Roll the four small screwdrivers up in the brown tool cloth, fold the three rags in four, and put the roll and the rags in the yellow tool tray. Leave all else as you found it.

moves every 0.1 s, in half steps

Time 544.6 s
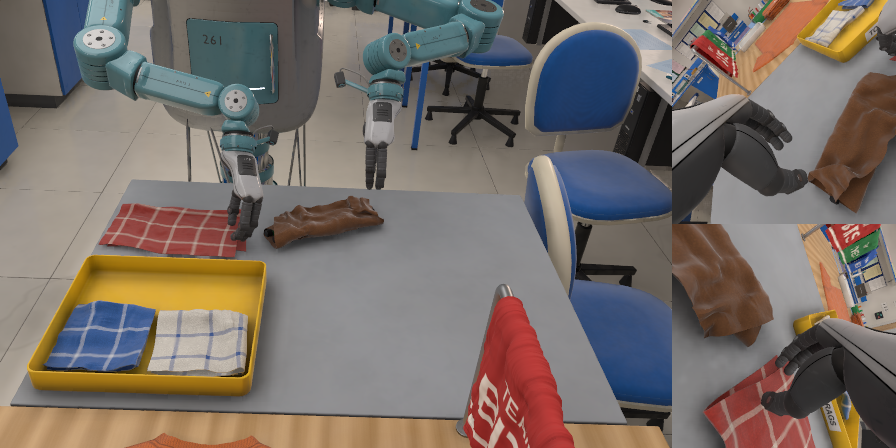C535 R459668486472595487541500409035t515522624i521572625m504572625e392608535 L521646501500600497501503600040t515481624i521426626m504426626e576596577

R500512500
R500512500
R500508500
R500506500
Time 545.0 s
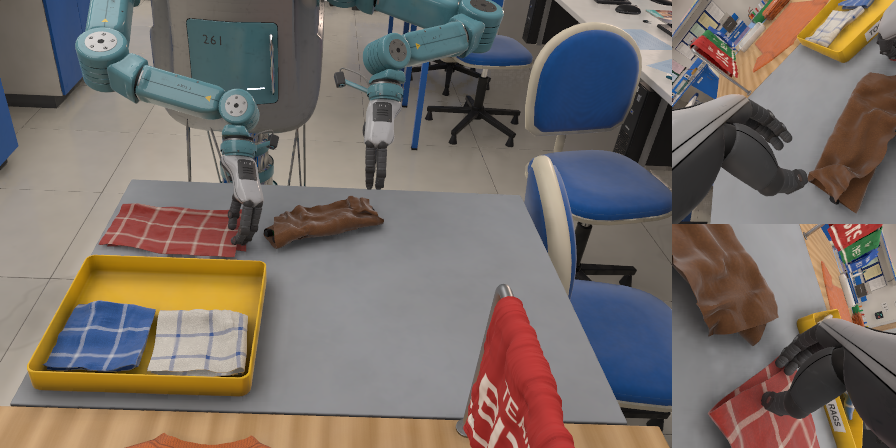C535 R459670486472595487541500409035t515522624i521572625m504572625e393609535 L521646501500600497501503600040t515481624i521426626m504426626e576596577

hold
hold
R499502504500506502500t500497500i500504500m500504500
R499502506500512502500t500491500i500511500m500509500
R502502508500516500500t500490500i500514500m500510500e514516508
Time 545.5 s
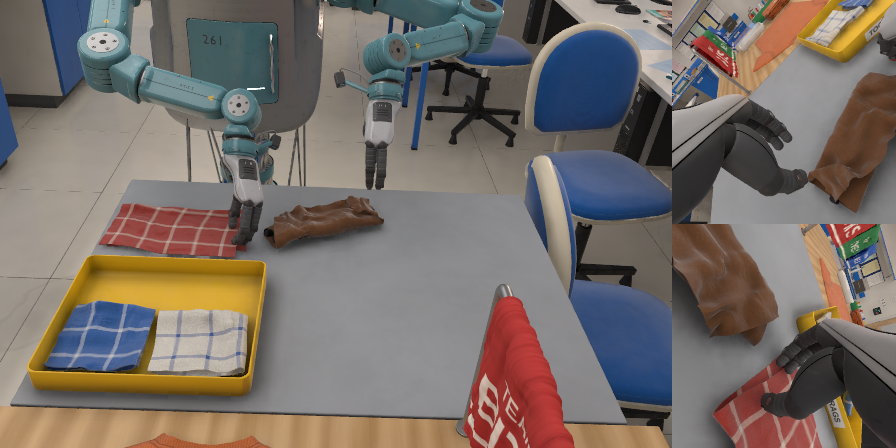C535 R459670487471595488537500407042t515518624i521575625m504576625e394609535 L521646501500600497501503600040t515481624i521426626m504426626e576596577

R502502510500518500500i500513500m500507500e516520509
R502502510500518502500i500508499
R502502508500518502500
R503502507502516500500i501502500
